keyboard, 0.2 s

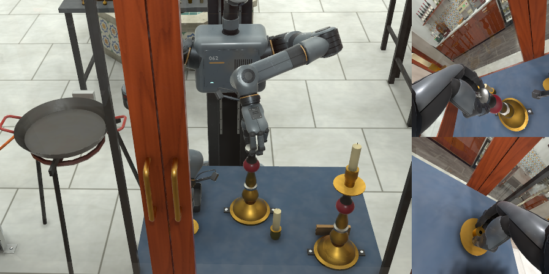R -103 1288 1176, 1 100 -1, -36 0 -93, 20, tips 17 26 123, 25 62 125, 6 63 125, -13 42 57. L 117 1023 1253, -1 100 -1, -33 1 94, 37, tips 16 -16 124, 26 -69 125, 6 -71 125, -14 -43 57. Base. Camera 1314, -2 61 79, 100 3 0

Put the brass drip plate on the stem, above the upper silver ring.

R> r1 x15 thumb 0 -1 1 index 1 1 0 middle 0 1 0 ring 0 1 -1 L> r3 s1 z2 thumb 0 4 0 index 0 -2 0 middle 0 -3 0
